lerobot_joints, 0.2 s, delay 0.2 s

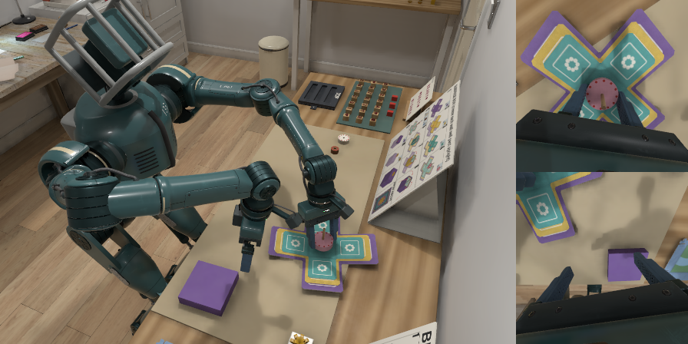R joints 125 28 -124 90 -54 84 32, 465 -161 121, -15 -4 -99, 26 -96 0, 110. L joints 99 2 -108 52 -72 70 3, 604 -14 40, 15 -14 -98, -70 -71 0, 53. Torso joints 261. Base. Camera 724 -663 837, -31 69 -66, 92 39 -3
{"right_j1.pos": 124.7, "right_j2.pos": 28.2, "right_j3.pos": -124.1, "right_j4.pos": 89.5, "right_j5.pos": -53.9, "right_j6.pos": 83.9, "right_j7.pos": 32.1, "right_grip.pos": 100, "left_j1.pos": 99.2, "left_j2.pos": 2.1, "left_j3.pos": -108.2, "left_j4.pos": 52.3, "left_j5.pos": -72.4, "left_j6.pos": 70.1, "left_j7.pos": 2.9, "left_grip.pos": 48, "t1.pos": 261.1, "forward.pos": 0.0, "left.pos": 0.0, "turn_left.pos": 0.0}

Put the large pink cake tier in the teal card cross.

{"right_j1.pos": 124.7, "right_j2.pos": 28.3, "right_j3.pos": -124.1, "right_j4.pos": 89.5, "right_j5.pos": -53.9, "right_j6.pos": 83.9, "right_j7.pos": 32.1, "right_grip.pos": 100, "left_j1.pos": 98.1, "left_j2.pos": 2.1, "left_j3.pos": -108.6, "left_j4.pos": 52.5, "left_j5.pos": -73.1, "left_j6.pos": 69.0, "left_j7.pos": 3.1, "left_grip.pos": 46, "t1.pos": 261.1, "forward.pos": 0.0, "left.pos": 0.0, "turn_left.pos": 0.0}
